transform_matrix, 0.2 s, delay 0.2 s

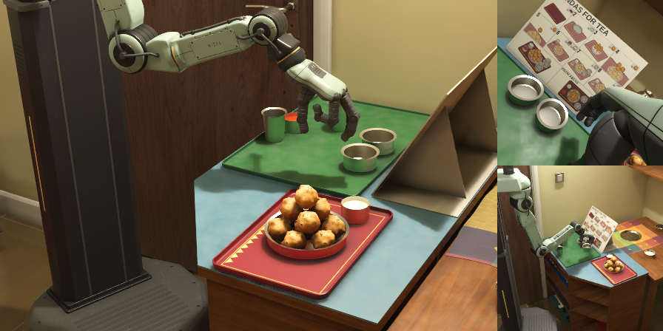R 543 290 116, 1 -1 -100, 87 50 1, 79, tips 19 7 149, 31 105 150, 8 105 150, -14 49 80. Camera 1797 -844 861, -72 53 -44, 60 80 -3
matrix: -0.498 0.867 0.011 0.543 0.867 0.498 -0.005 0.290 -0.010 0.007 -1.000 0.116; gripper: 0.079; thumb: 0.019 0.007 0.149; index: 0.031 0.105 0.150; middle: 0.008 0.105 0.150; ring: -0.014 0.049 0.080

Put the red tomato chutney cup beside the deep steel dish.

matrix: -0.585 0.811 -0.005 0.454 0.811 0.585 -0.004 0.332 -0.001 -0.007 -1.000 0.117; thumb: 0.019 0.006 0.149; middle: 0.008 0.104 0.150; ring: -0.014 0.049 0.079
